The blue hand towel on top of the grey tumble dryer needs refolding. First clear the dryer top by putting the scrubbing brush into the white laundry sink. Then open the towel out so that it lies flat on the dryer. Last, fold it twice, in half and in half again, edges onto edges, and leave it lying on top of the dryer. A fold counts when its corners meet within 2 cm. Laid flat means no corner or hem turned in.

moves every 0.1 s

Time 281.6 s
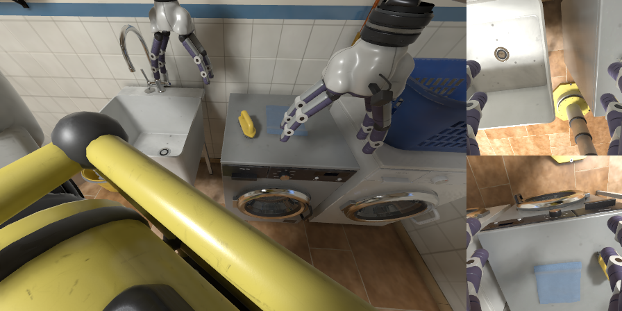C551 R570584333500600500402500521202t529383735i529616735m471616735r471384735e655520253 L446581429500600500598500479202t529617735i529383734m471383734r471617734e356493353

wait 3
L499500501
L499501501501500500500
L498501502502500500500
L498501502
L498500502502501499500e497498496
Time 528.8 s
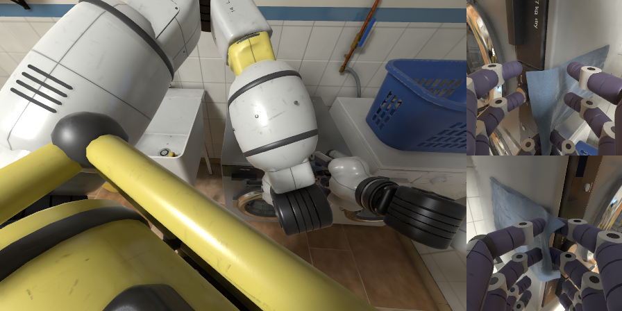C551 R580630335491564576508577436001t529492732i529518732m471512735r471486735e689567210 L541634335509569572499428569072t529549734i529451735m471451735r471549735e489508360

L500506500502499501500t500509500i500491500m500491500r500509500
L499508500502498502500
L499508500502498502500
L499509500503498501500i500498500
L499509501503499501500
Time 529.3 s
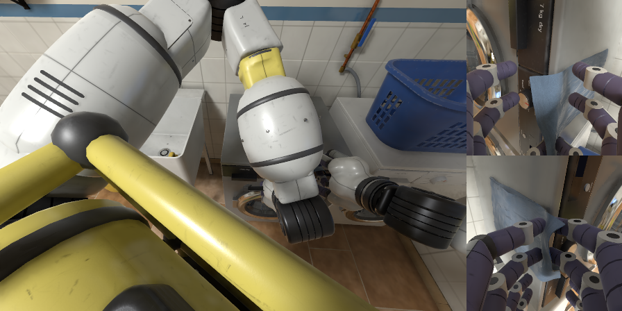C551 R580630335491564576508577436001t529492732i529518732m471512735r471486735e689567210 L540639335505566575499425566089t529557734i529443735m471443735r471557735e495512358

L499508503502499502500
L499507506502499502500
L500504510501499501500
L500502513
L500500515
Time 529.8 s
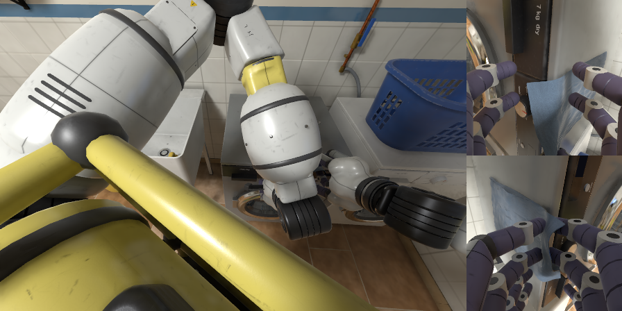C551 R580630335491564576508577436001t529492732i529518732m471512735r471486735e689567210 L540641340502564577500423564089t529558734i529443735m471443735r471557735e497514358

L500500516
L501499516e489495506
L501499515e490494505
L501498513
L500496510
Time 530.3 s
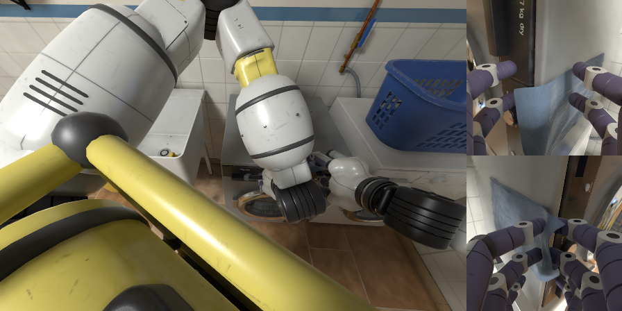C551 R580630335491564576508577436001t529492732i529518732m471512735r471486735e689567210 L540641348502565576500424565089t529558734i529443735m471443735r471557735e491513361

L500492504
L499489498
L498488495
L497489495
L497489495
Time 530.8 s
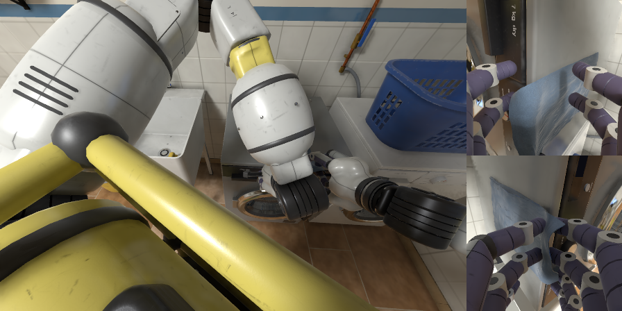C551 R580630335491564576508577436001t529492732i529518732m471512735r471486735e689567210 L539635347503565576500424565089t529558734i529443735m471443735r471557735e487509362

L497488496
L497487498
L497488499
L497488499e494490497
L498490500e495491497
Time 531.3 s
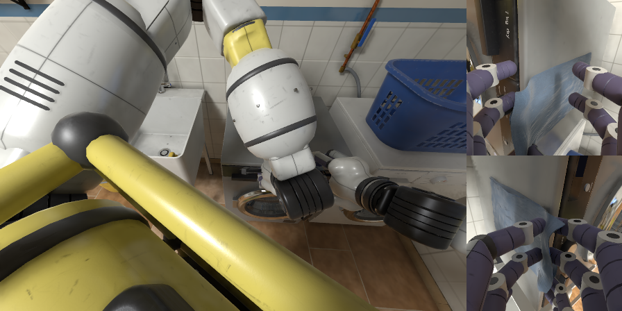C551 R580630335490564576508577436001t529492732i529518732m471512735r471486735e689567210 L538628346503565576500424565089t529558734i529443735m471443735r471557735e484504361

L499495500
hold
hold
hold
L499499497
